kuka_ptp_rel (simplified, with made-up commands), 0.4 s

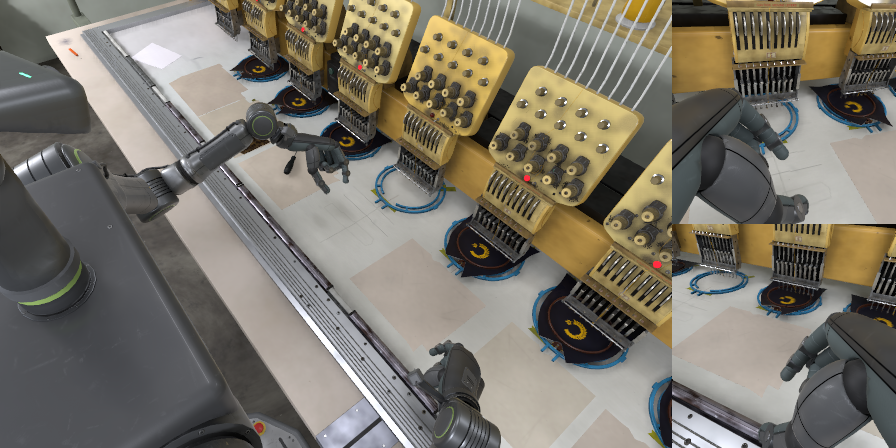R joints 2 11 129 39 -86 20, 489 -163 122, -4 54 -84, 99 14 4, 32, tips 17 21 148, 18 90 149, 8 52 88, -11 48 79, -25 46 71. L joints 16 38 105 62 -69 29, 629 322 173, 0 -60 -80, -100 0 0, 27, tips 18 -24 148, 18 -87 150, 7 -52 88, -12 -48 79, -26 -47 71. Torso joints 856. Camera 132 -336 975, 39 52 -76, 80 -60 0

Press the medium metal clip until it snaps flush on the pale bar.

R: PTP_REL {A1 -2.05, A2 12.69, A3 3.01, A4 6.12, A5 6.68, A6 13.77}
R: GRIP(42.4)
R: SET_thumb({thumb_x -0.5, thumb_y -8.8, thumb_z -0.1})
R: SET_index({index_x 0.0, index_y 9.2, index_z -0.1})
L: PTP_REL {A1 -0.01, A2 0.06, A3 -0.11, A4 0.11, A5 0.08, A6 -0.09}
L: GRIP(27.2)
